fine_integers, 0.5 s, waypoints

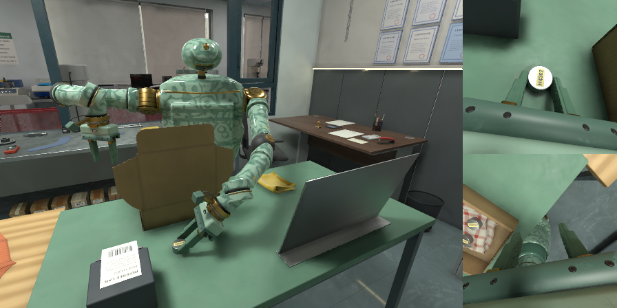R 378 -337 180, 0 0 -100, -34 -94 0, 61. L 637 -61 22, 12 -74 -66, -99 -17 1, 38. Base. Camera 1171 13 475, -93 10 -34, 11 99 1
37777,-33713,18047,-30907,5367,41,6107,63684,-6119,2206,18850,-15793,8411,3848,0,0,0

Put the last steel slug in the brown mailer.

37776,-33716,18046,-30905,5371,38,6107,63528,-5555,6434,18862,-15790,8414,2573,4,-4,0
